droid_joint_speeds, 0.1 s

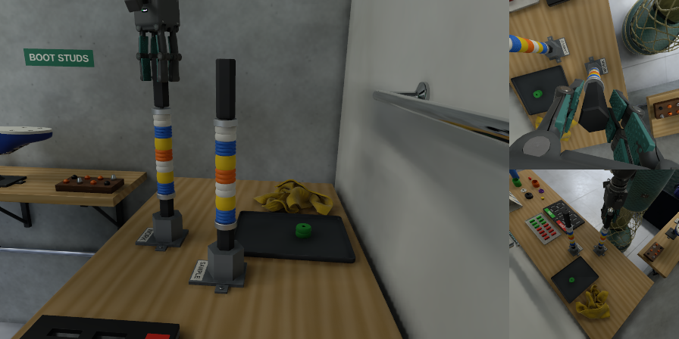R joints 138 59 60 114 116 93 -147, 618 -312 388, 0 0 -100, -27 96 0, 42. Torso joints 585. Base. Camera 302 -1048 404, 59 76 -28, 79 -61 2

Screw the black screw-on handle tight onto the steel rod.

[-0.01, 0.00, 0.00, 0.00, 0.00, -0.01, -0.01, 0.85, 0.000, 0.000, 0.000, 0.00]
